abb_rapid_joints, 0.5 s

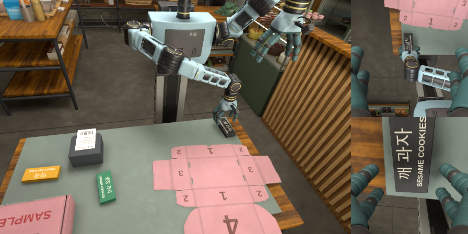R joints 89 -22 -111 66 -83 67 -7, 364 189 55, 2 6 -100, 8 -99 -5, 76, tips 19 -46 131, 19 46 131, -19 46 131, -19 -46 131. L joints 142 9 -139 42 -32 109 -71, 527 187 491, 0 0 -100, 0 -100 0, 112, tips 19 66 131, 19 -66 131, -19 -66 131, -19 66 131. Torso joints 721. Base. Camera 1073 -290 776, -71 21 -67, 22 97 7
T_ROB_R: MoveAbsJ [88.9,-21.8,-111.3,66.4,-83.5,67.2,-7.3], vmax, fine, tool0;
T_ROB_R: g_MoveTo 75.7;
T_ROB_R: Set_thumb [18.6,-46.3,131.2];
T_ROB_R: Set_index [18.6,45.6,130.9];
T_ROB_R: Set_middle [-18.6,45.6,130.9];
T_ROB_R: Set_ring [-18.6,-45.6,130.9];
T_ROB_L: MoveAbsJ [142.0,9.5,-138.6,41.7,-32.4,109.2,-70.8], vmax, fine, tool0;
T_ROB_L: g_MoveTo 111.7;
T_ROB_L: Set_thumb [18.6,66.1,131.0];
T_ROB_L: Set_index [18.6,-66.1,131.0];
T_ROB_L: Set_middle [-18.6,-66.1,131.0];
T_ROB_L: Set_ring [-18.6,66.1,131.0];
Set_torso [720.8];
Set_base [0.0,0.0,0.0];

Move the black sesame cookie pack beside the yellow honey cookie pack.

T_ROB_R: MoveAbsJ [88.1,-21.7,-112.2,66.4,-84.0,66.3,-7.1], vmax, fine, tool0;
T_ROB_R: g_MoveTo 65.9;
T_ROB_R: Set_thumb [18.6,-41.3,131.2];
T_ROB_R: Set_index [18.6,40.6,130.9];
T_ROB_R: Set_middle [-18.6,40.6,130.9];
T_ROB_R: Set_ring [-18.6,-40.6,130.9];
Set_base [-0.2,0.2,0.0];
